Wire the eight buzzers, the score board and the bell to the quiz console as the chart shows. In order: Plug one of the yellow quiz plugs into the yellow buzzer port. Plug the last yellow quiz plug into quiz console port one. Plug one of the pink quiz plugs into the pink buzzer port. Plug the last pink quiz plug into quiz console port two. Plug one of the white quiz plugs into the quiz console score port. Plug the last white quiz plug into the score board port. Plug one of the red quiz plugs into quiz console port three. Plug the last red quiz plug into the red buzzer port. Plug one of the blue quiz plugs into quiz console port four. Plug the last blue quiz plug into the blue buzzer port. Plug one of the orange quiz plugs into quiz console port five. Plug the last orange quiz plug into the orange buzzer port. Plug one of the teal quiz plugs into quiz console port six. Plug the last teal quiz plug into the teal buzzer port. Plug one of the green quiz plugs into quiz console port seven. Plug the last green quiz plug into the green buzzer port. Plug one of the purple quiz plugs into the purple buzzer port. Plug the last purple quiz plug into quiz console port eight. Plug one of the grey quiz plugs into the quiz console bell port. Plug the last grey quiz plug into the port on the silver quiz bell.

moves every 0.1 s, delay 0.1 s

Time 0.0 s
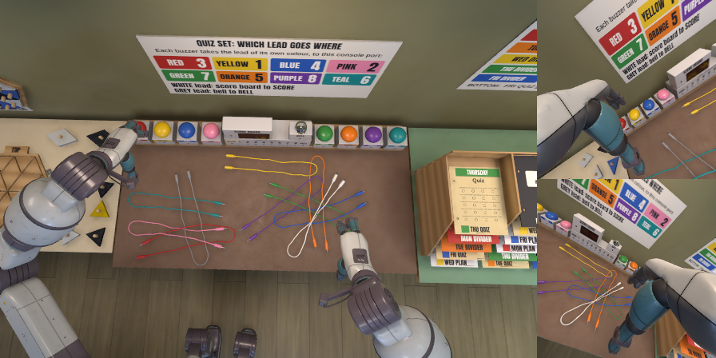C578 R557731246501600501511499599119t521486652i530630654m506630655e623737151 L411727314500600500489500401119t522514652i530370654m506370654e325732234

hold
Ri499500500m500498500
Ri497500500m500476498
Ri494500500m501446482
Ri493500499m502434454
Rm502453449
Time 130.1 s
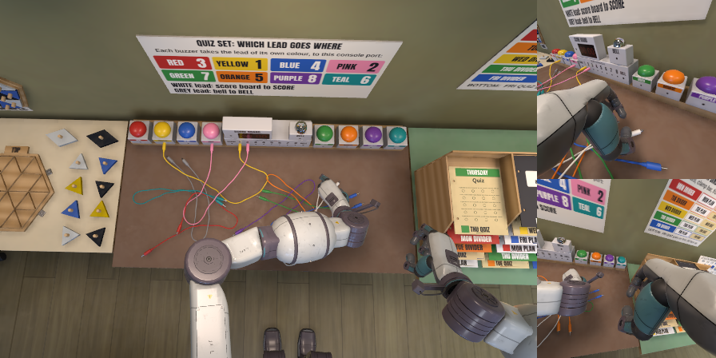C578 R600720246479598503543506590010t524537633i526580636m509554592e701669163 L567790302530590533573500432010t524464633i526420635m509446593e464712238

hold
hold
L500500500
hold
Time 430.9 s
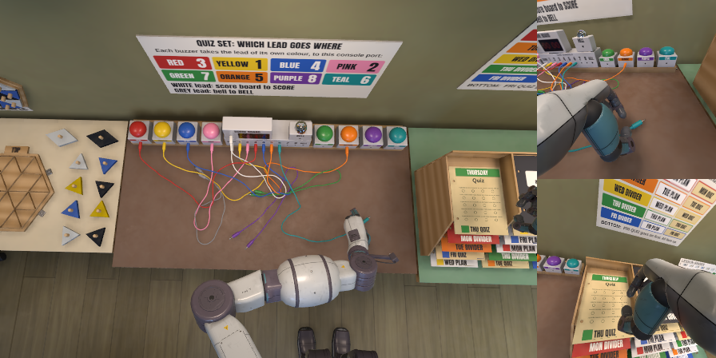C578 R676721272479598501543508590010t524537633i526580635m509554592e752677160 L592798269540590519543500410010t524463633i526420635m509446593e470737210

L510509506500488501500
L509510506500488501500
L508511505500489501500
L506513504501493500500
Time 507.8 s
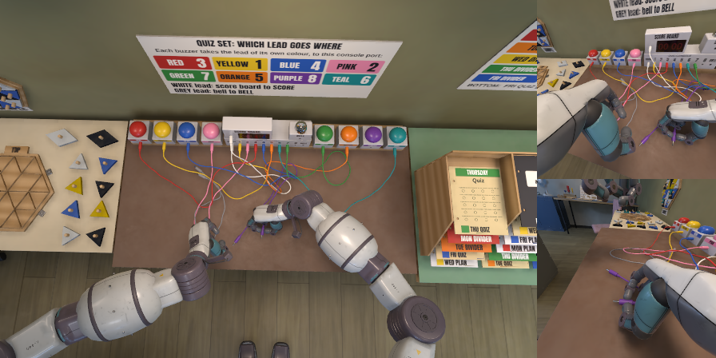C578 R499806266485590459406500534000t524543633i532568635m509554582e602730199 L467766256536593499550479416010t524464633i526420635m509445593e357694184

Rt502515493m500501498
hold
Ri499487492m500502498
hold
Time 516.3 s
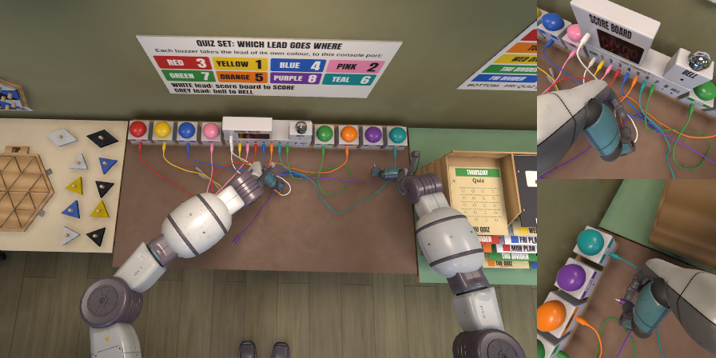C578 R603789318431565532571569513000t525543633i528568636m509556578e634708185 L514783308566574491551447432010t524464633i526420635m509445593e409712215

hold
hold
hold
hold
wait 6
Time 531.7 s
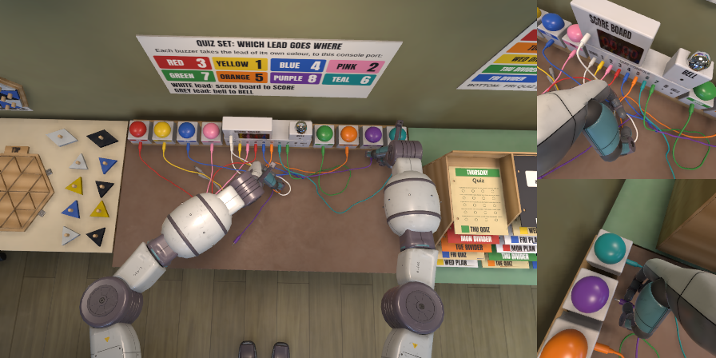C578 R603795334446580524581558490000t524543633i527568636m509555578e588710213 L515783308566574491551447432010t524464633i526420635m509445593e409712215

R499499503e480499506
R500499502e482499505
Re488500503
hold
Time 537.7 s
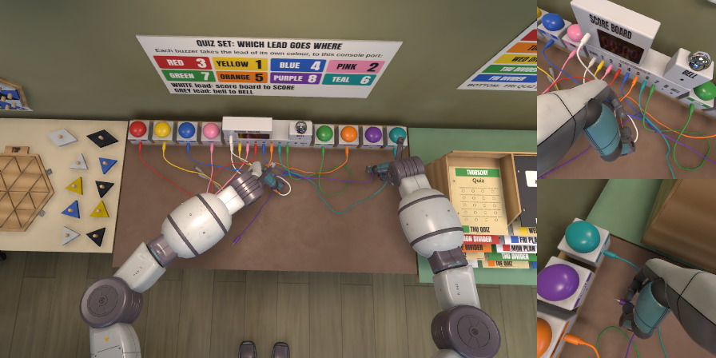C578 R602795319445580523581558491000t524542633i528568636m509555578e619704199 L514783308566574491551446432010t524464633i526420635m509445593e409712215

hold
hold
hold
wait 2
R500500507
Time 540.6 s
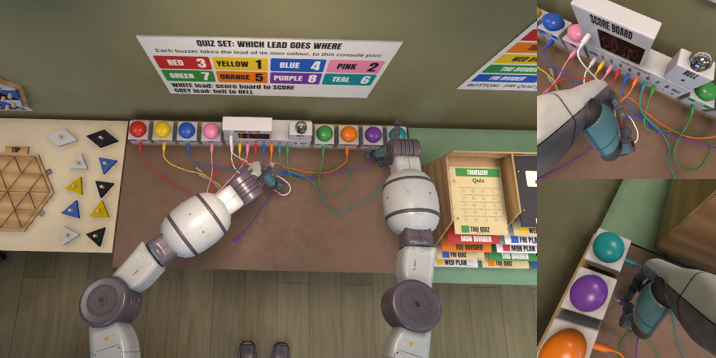C578 R602795330447582522581557488000t524542633i527568636m509555579e596707210 L515783308566574491551447432010t524464633i526420635m509445593e408712215

R500500491t501507497i501494496e523496490
Ri501494497m500500499
Rt501505498i501496498
R501500500
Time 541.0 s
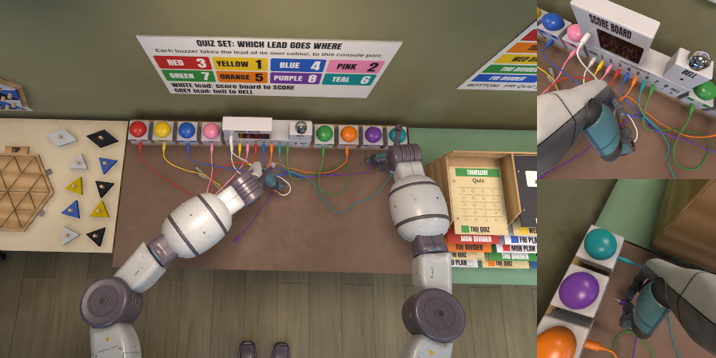C578 R602795329446581522581557488000t524542633i527568636m509555578e602706208 L514783308566574491551447432010t524464633i526420635m509445593e408712215

hold
hold
hold
R501499499
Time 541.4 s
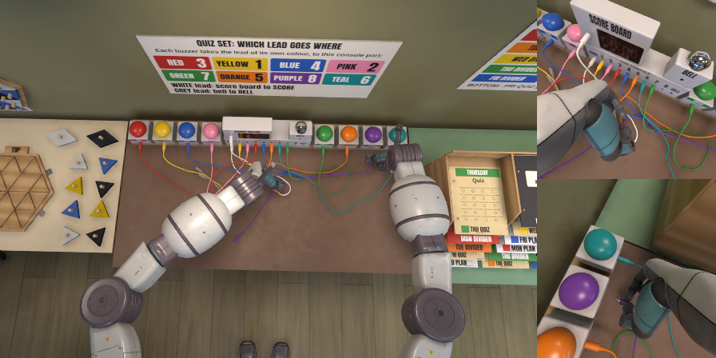C578 R602795329446581522581557488000t524543633i528568636m509555578e602706208 L514783308566574491551447432010t524464633i526420635m509445593e409712215

hold
hold
hold
hold
hold
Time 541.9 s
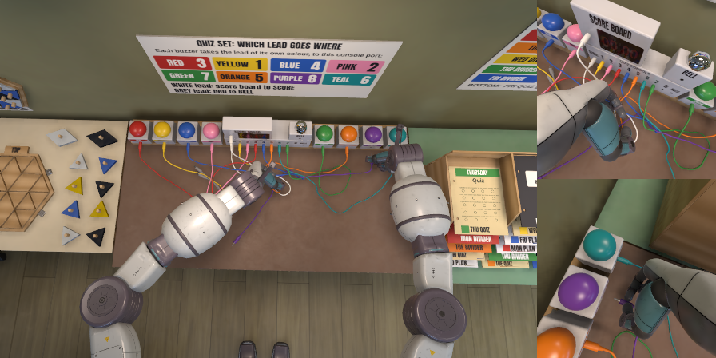C578 R603795328446581522581557488000t524543633i528568636m509555578e603706208 L514783308566574491551447432010t524464633i526420635m509445593e409712215

R500496491
R499491481
R501485472501499501500i501495497m500500501
R500482469502498502500t501506497i501494497
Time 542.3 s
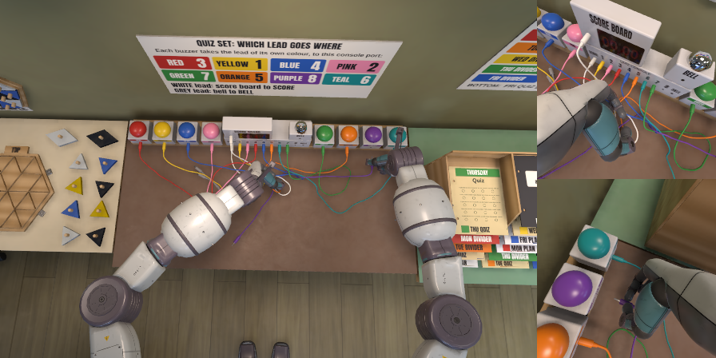C578 R602792322446581522581557488000t524543633i528568636m509555578e615702202 L514783308567574491551446433010t524464633i526420635m509445593e408712215

R501482476506496504500t501507497i501493496
R500485486510494506500t501508496
R501495498513493508500t501509496i501492495
R502505504513493510500t502510495i502491495e518509482
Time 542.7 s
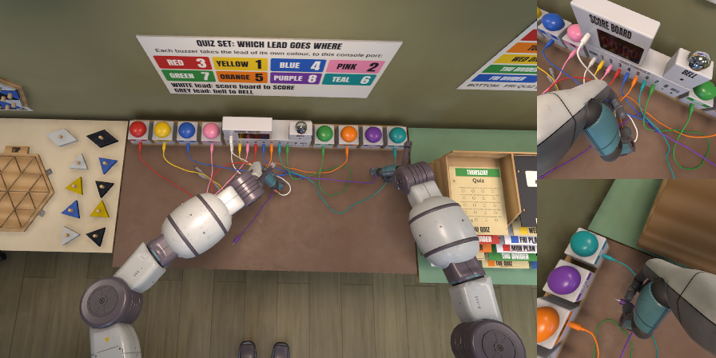C578 R602786316438573529577564504000t524543633i527568636m509555579e631700190 L514783308567574491551447432010t524464633i526420635m509445593e409712215

R502510507510494509500e508512489
R502508506508496507500
R501505503t501508496i501492496m500500499
Rt501509496i501491495
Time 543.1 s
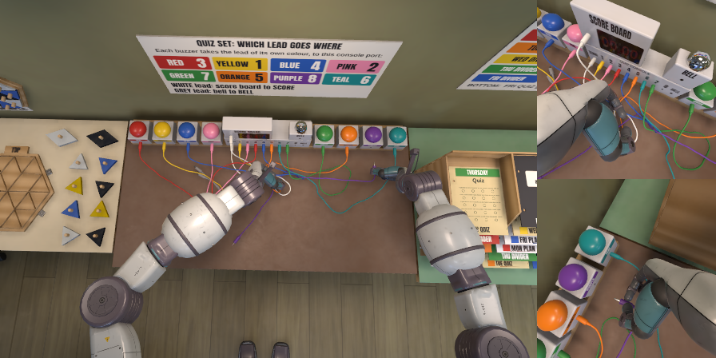C578 R603788318431565531571569513000t524543633i528568636m509555579e634705187 L514783308566574491551446433010t524464633i526420635m509445593e409712215

R500499500i501492495
Rt501506497i501495497
Rt501505498i501496498
hold
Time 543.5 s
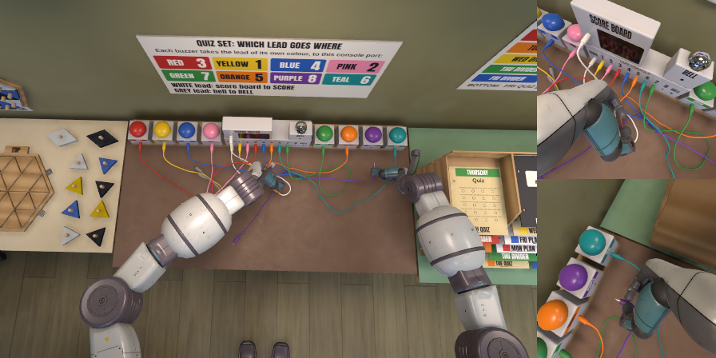C578 R603788318431565532571569513000t524543633i527568636m509555578e634705186 L514783308566574491551447432010t524464633i526420635m509445593e409712215

hold
R499500501
hold
hold
hold
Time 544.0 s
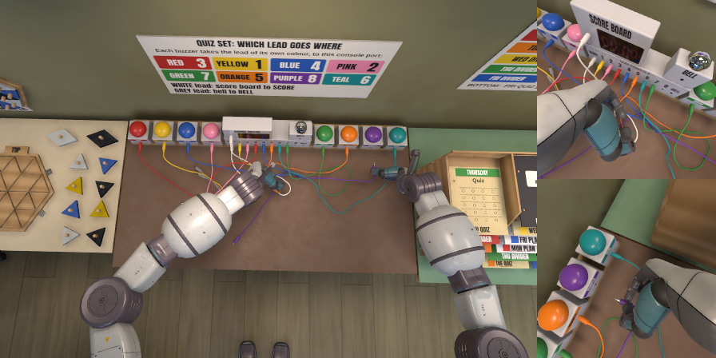C578 R602788319431565532571569513000t524543633i528568636m509555578e633705187 L514783308566574491551447432010t524464633i526420635m509445593e409712215

R500500500498501498500
R500499501495502496500
R499498502492504493500
R498499503490506491500i501495497m500500501
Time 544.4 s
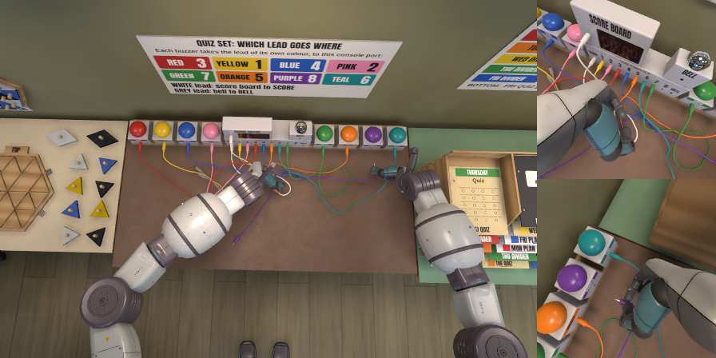C578 R603788319437572529576565505000t524543633i528568636m509555578e631703190 L514783308566574491551447432010t524464633i526420635m509445593e409712215

R498503504489506492500
R499510504490505493500t501506497i501494497
R500515504493503496500t501507496i501494496
R500516503t501508496i501493496
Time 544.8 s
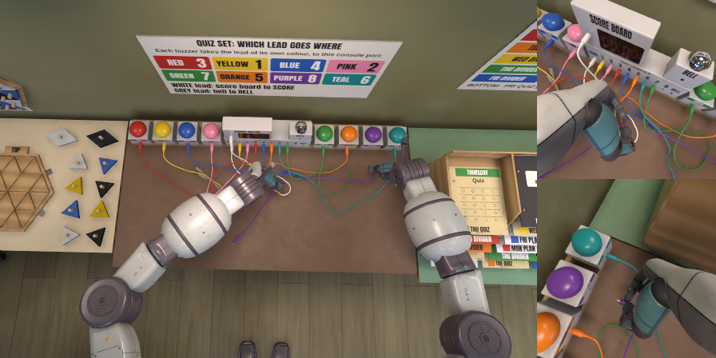C578 R602793320444579524580559493000t524543633i528568636m509555579e621703197 L514783308566574491551446433010t524464633i526420635m509445593e409712215

R501511501499501499500t501505498i501495497m500501499
Ri501496498
R500500500500500499500
hold
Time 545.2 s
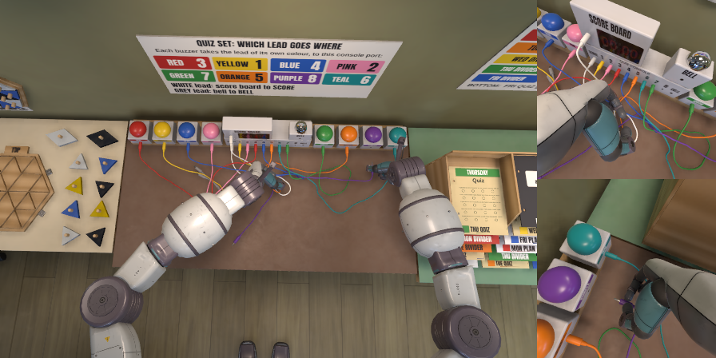C578 R603795320445580524581558492000t524543633i528568636m509556578e620704198 L514783308566574491551447432010t524464633i526420635m509445593e409712215

R499501500m500499501
hold
hold
hold
hold
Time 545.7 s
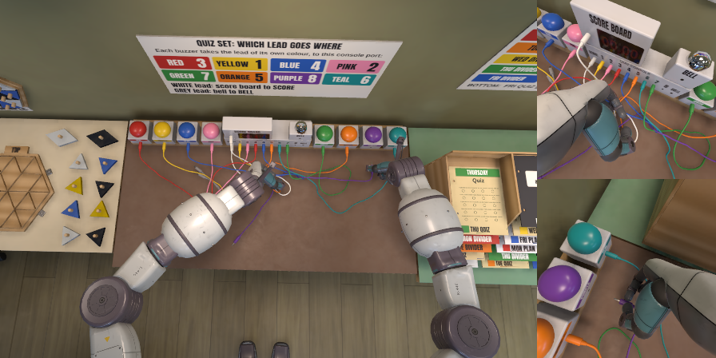C578 R603795320445580524581558492000t524543633i528568636m509555579e619704198 L514783308566574491551447432010t524464633i526420635m509445593e409712215

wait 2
R500500498 L500500498 B501500500
R500500496 L500500496 B504500500
R500500493 L500500493 B507500500
R500501491 L500501491 B510500500
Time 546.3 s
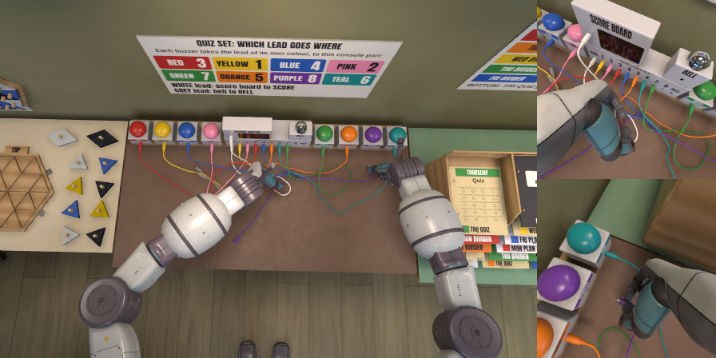C578 R603795320445580524581558492000t524543633i528568636m509555579e621704198 L514783307566574491551447432010t524464633i526420635m509445593e408712216

R500502489e512494492 L500502489 B512500500
R501501487 L499501487 B514500500
R500499486 L500500485 B515500500
R500500484 L499500484 B516500500
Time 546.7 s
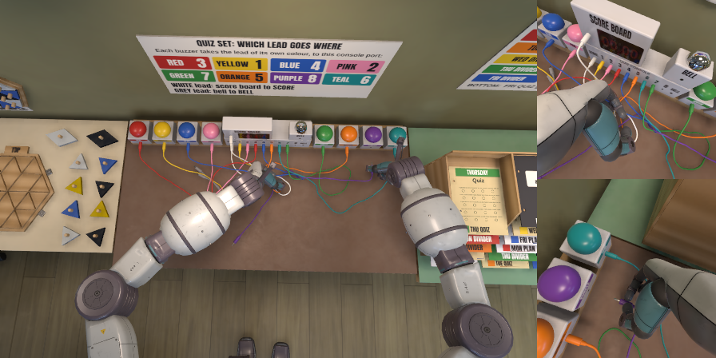C578 R603795320445580524581558492000t524543633i528568636m509555579e627702200 L514783308566574492551447432010t524464633i526420635m509445593e404712220

R499500484 L499500484 B516500500
R500500484 L499500485 B515500500
R499500485 L500500485 B515500500
R500500486 L500500487 B513500500
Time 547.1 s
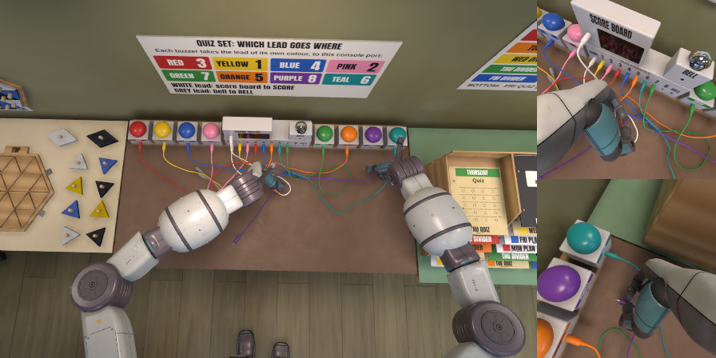C578 R603795320445580524581558492000t524543633i528568636m509555579e633701201 L514783307566574491551447433010t524464633i526420635m509445593e400713224

R499499489 L500499489e494497499 B512500500
R500500491 L500501491 B509500500
R500499493 L500499493 B507500500
hold
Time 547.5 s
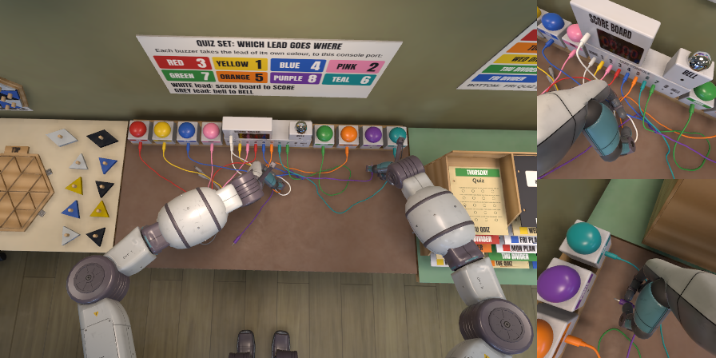C578 R603795320445580524581558492000t524543633i528568636m509555579e636701202 L515783308567574491551446433010t524464633i526420635m509445593e398712228

hold
R500500499
hold
L500500500
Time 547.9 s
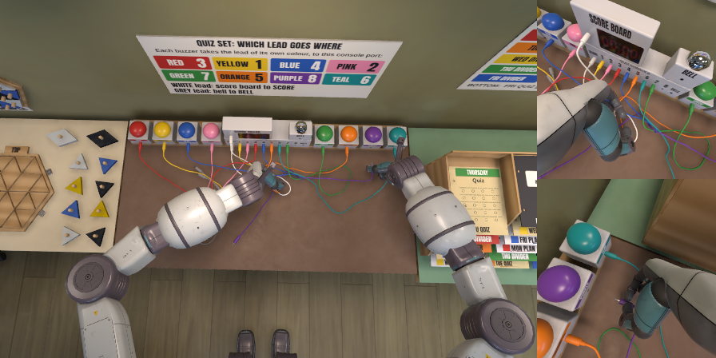C578 R603795320445580524581558493000t524543633i528568636m509555579e636701202 L514783307567574491551446432010t524464633i526420635m509445593e398712228

hold
hold
hold
hold
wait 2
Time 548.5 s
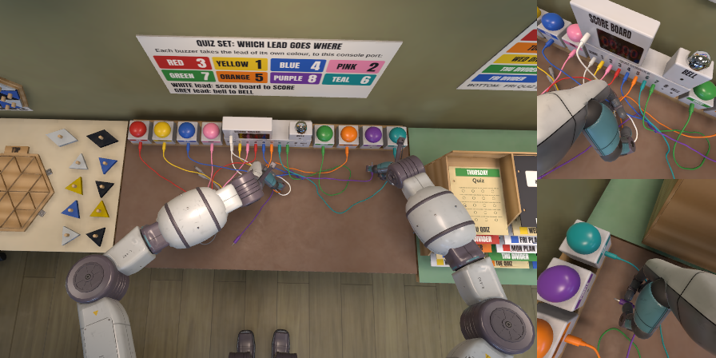C578 R603795320445580524581558492000t524543633i528568636m509555579e636701202 L514783308566574491551446433010t524464633i526420635m509445593e398712228

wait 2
R500500506
R500499513499501500500
R499499520
R499499522499501499500
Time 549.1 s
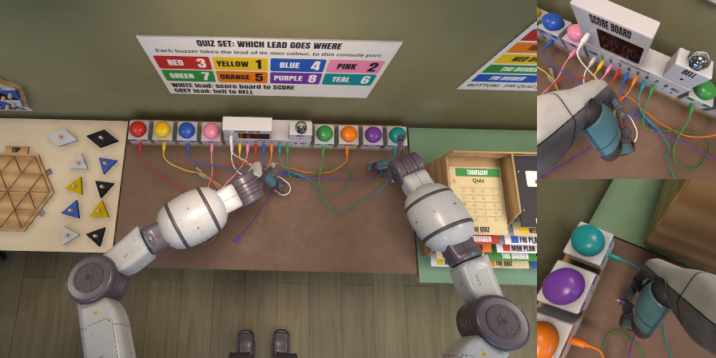C578 R603795326445580524581558491000t524543633i528568636m509555579e632702206 L515783308566574491551447433010t524464633i526420635m509445593e398712228

R500500520499501499500i500495497
R500499517t501506497i500494496
R500500512t501507497i501493496
R500500509t502509496i502492495
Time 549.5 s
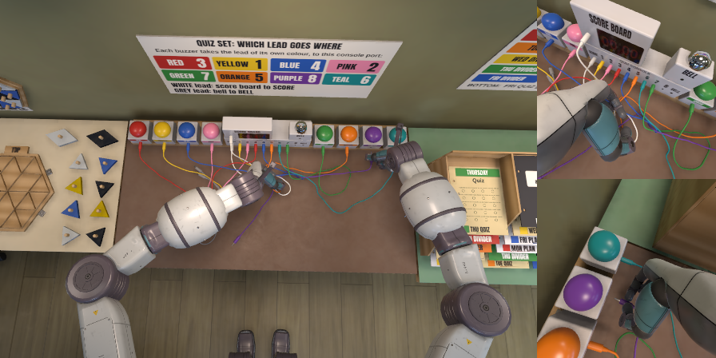C578 R602795332445580523581558490000t524542633i527568636m509555579e625703212 L514783308566574491551446433010t524464633i526420635m509445593e398712228

R500500507t501506497i501495497m500501499
R500500507t501505498i501496498
R500500506
R501500505
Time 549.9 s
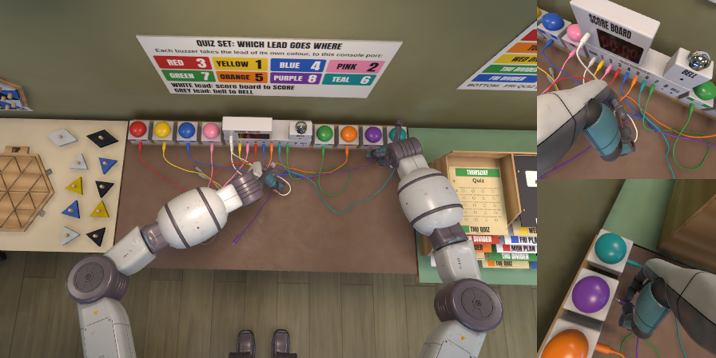C578 R602795335445581523581558490000t524543633i528568636m509556578e622704214 L514783308566574491551446433010t524464633i526420635m509445593e398712228

R501500504
R500500504
Ri500495497m500499501
Rt501506497i500494496
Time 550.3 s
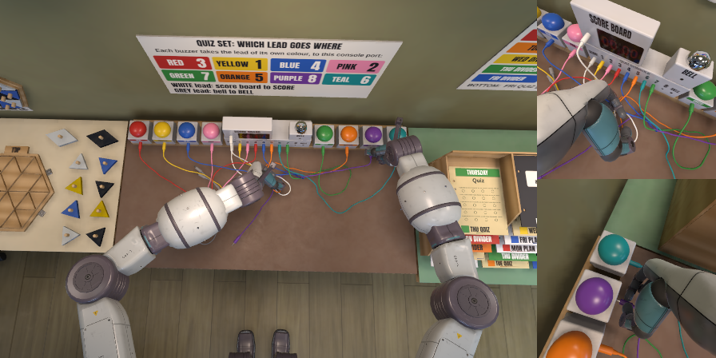C578 R602795336446581524581558490000t524543633i527568636m509556579e621704215 L514783308566574491551446432010t524464633i526420635m509445593e398712228

Rt501507497i501493496
R500500501t502508497
Rt502509496i502492495
R500500498t502510496i502491495
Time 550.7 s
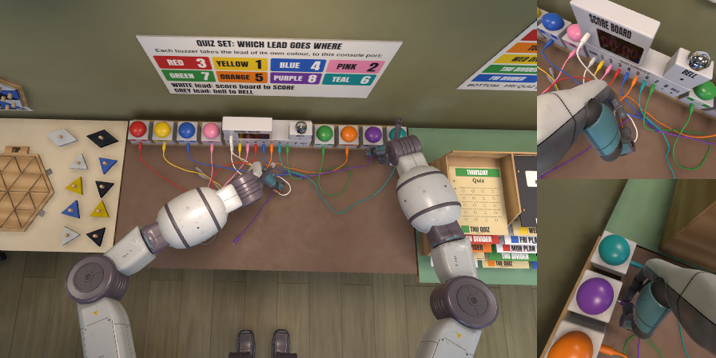C578 R603795336446581524581558490000t524543633i527568636m509555579e621704215 L515783308566574491551446432010t524464633i526420635m509445593e398712228

R500500494e507495496
R500500490t501508496i501492495m500501499
R500500488t501505498i501494497
R500500490i501495497
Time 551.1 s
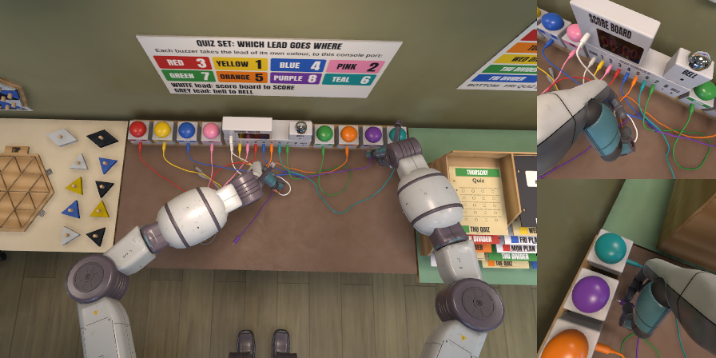C578 R602795332446581524581558490000t524543634i528568636m509556578e625703212 L514783308567574491551446433010t524464633i526420635m509445593e398712228

hold
hold
hold
hold
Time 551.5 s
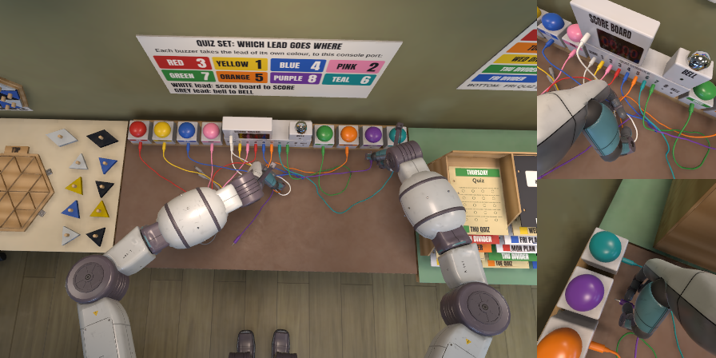C578 R602795331446581524581558490000t524543634i528568636m509556578e626703212 L514783308566574491551446433010t524464633i526420635m509445593e398712228

hold
hold
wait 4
R500496490
R499491479
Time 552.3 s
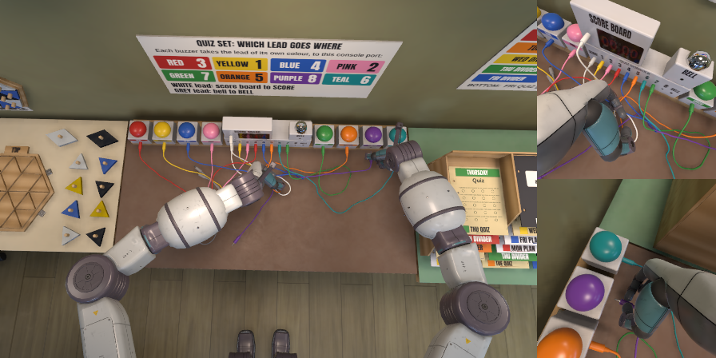C578 R602795331446581524581558490000t524543634i528568636m509556578e627702211 L514783308566574491551446433010t524464633i526420635m509445593e398712228

R500487470
R500485467501500501500t501506497m500499501
R501483471504498503500i501494497e531488470
R501484480508495506500t501507496i501493496
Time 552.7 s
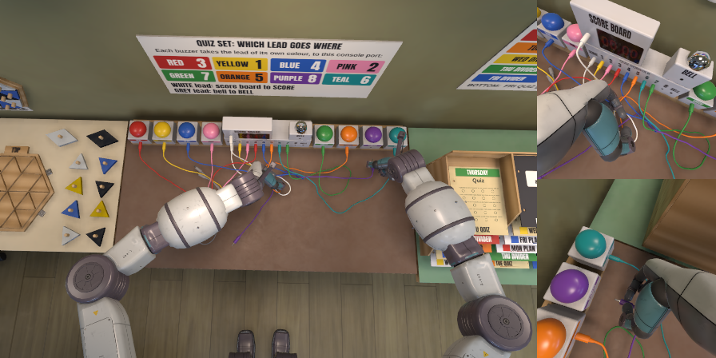C578 R602789319446580525581558491000t524543633i528568636m509556579e639698200 L515783308567574491551446432010t524464633i526420635m509445593e398712228

R502492493511493508500t501508496i501492496
R503504503512492509500t501509496i501491495
R502510508510493509500
R502510507507495507500t502510495
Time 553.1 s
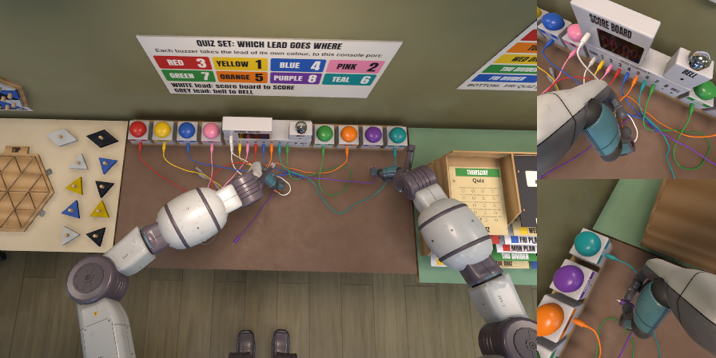C578 R602787317436570531575566507000t524543633i527568636m509555579e646700192 L514783307566574491551446433010t524464633i526420635m509445593e398712228

R501506504504498504500
hold
Rt501508496i502492495m500501499
Rt501506497i501495497
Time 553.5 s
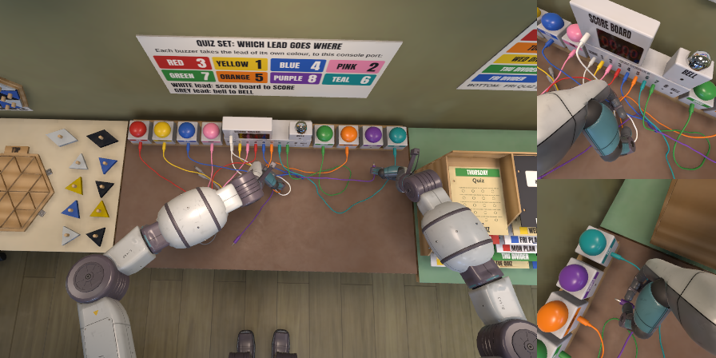C578 R602788319431565532571569512000t524543633i527568636m509556579e646702191 L514783308567574491551446432010t524464633i526420635m509445593e398712228

Rt501505498
hold
hold
hold
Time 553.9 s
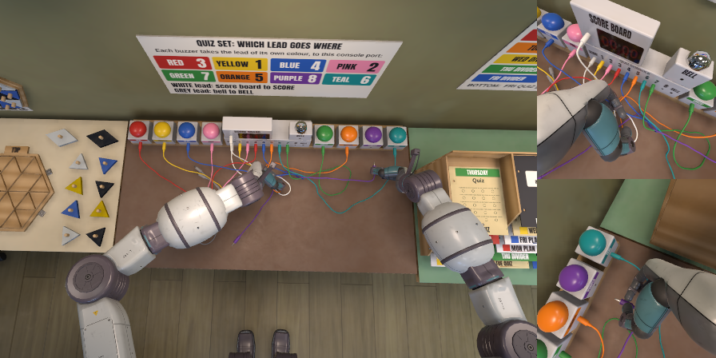C578 R603788319431565532571569512000t524542634i527568636m509556578e646702191 L515783308566574491551446433010t524464633i526420635m509445593e398712228

R500499500498501498500
R499499501496502496500
R498498503493503493500
R498500504491505492500
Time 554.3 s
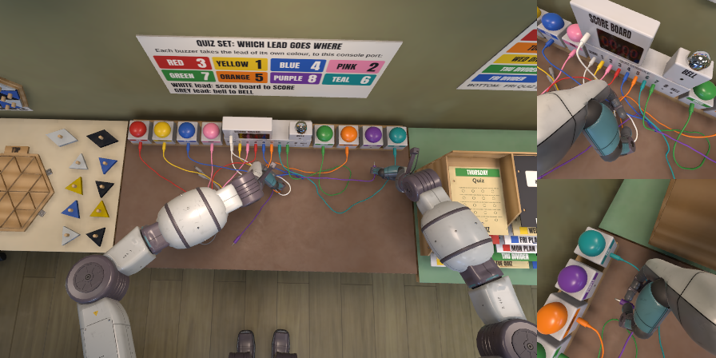C578 R603788319435570530575566507000t524542634i527568636m509556578e644701193 L515783308566574491551446432010t524464633i526420635m509445593e398712228

R498503505490505492500m500499501
R498509506491504493500t500506497i501494497
R499515505494503496500t500507496e484501518
R500516505497501498500
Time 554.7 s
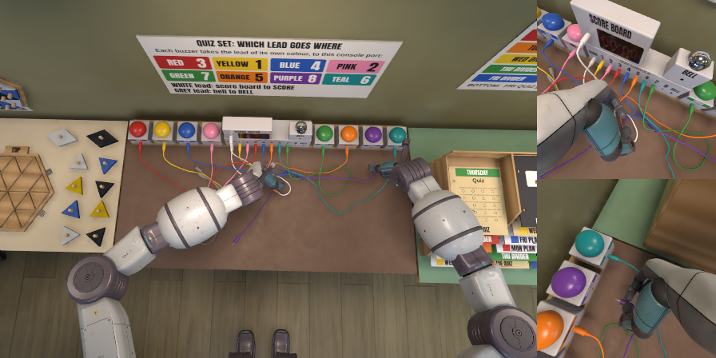C578 R602792321443579525580559495000t524543633i527568636m509555579e637700201 L514783308566574491551446433010t524464633i526420635m509445593e398712228

R501510503t501505498i501496498m500501499
R500503501500500499500i501495497
hold
hold
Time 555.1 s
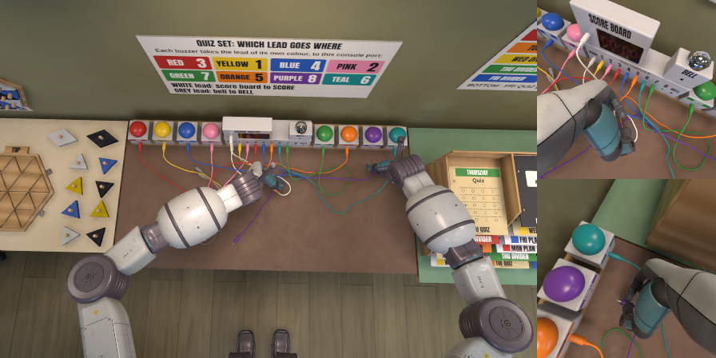C578 R602795322444579525581559495000t524543633i527568636m509556578e636701203 L515783308566574491551446432010t524464633i526420635m509445593e398712228

hold
hold
hold
hold
hold
